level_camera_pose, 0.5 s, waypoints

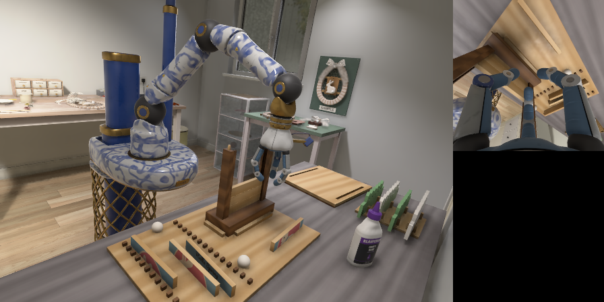R 159 291 684, -1 100 1, -43 0 -90, 35, tips 0 -26 147, 22 12 147, -22 13 147. Base. Camera 1277, 3 31 95, 99 -11 0
R540573421499600501457500410035t500500500i500500500m500500500 B500500500

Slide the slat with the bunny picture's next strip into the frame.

R545580415499600500411500455035
